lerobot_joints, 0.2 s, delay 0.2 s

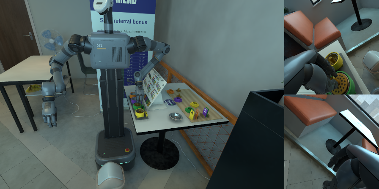R joints -37 47 -3 129 26 -47 18, 375 -368 870, -1 -2 -100, 100 9 -1, 34, tips 17 22 123, 26 72 125, 6 72 124, -13 40 67. L joints -51 73 -52 133 -63 -51 115, 141 210 839, 1 -7 -100, -99 -13 -1, 4, tips 17 -36 124, 25 -58 125, 6 -55 124, -14 -43 56. Torso joints 747. Base. Camera 1183 -6 1484, -85 21 -48, 21 98 5
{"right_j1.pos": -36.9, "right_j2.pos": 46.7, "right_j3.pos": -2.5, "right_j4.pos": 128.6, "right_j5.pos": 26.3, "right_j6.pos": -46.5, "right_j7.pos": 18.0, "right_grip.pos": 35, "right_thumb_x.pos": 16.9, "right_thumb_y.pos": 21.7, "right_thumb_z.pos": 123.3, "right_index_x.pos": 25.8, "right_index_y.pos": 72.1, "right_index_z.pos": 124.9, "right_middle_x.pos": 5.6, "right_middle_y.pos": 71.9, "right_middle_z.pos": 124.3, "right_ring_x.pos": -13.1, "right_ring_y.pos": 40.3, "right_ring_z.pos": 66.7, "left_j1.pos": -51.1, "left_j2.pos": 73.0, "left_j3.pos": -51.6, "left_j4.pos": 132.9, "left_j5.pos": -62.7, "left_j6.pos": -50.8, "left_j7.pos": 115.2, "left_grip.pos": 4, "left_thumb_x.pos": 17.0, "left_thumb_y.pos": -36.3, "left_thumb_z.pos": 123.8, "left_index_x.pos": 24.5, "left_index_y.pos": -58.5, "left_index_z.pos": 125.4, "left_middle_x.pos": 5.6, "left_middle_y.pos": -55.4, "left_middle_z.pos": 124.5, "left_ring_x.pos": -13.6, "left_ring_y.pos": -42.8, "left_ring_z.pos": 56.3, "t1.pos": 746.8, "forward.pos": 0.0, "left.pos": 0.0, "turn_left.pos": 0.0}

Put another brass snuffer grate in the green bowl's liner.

{"right_j1.pos": -37.0, "right_j2.pos": 46.7, "right_j3.pos": -2.5, "right_j4.pos": 128.6, "right_j5.pos": 26.3, "right_j6.pos": -46.5, "right_j7.pos": 18.0, "right_grip.pos": 36, "right_thumb_x.pos": 17.1, "right_thumb_y.pos": 21.5, "right_thumb_z.pos": 123.5, "right_index_x.pos": 25.9, "right_index_y.pos": 72.6, "right_index_z.pos": 124.8, "right_middle_x.pos": 5.6, "right_middle_y.pos": 72.0, "right_middle_z.pos": 124.3, "right_ring_x.pos": -13.3, "right_ring_y.pos": 40.3, "right_ring_z.pos": 66.8, "left_j1.pos": -50.2, "left_j2.pos": 71.4, "left_j3.pos": -52.0, "left_j4.pos": 131.0, "left_j5.pos": -62.9, "left_j6.pos": -50.1, "left_j7.pos": 115.2, "left_grip.pos": 0, "left_thumb_x.pos": 19.3, "left_thumb_y.pos": -50.4, "left_thumb_z.pos": 119.3, "left_index_x.pos": 23.5, "left_index_y.pos": -48.5, "left_index_z.pos": 122.2, "left_middle_x.pos": 5.6, "left_middle_y.pos": -50.5, "left_middle_z.pos": 122.3, "left_ring_x.pos": -13.4, "left_ring_y.pos": -42.6, "left_ring_z.pos": 56.4, "t1.pos": 746.8, "forward.pos": 0.0, "left.pos": 0.0, "turn_left.pos": 0.0}
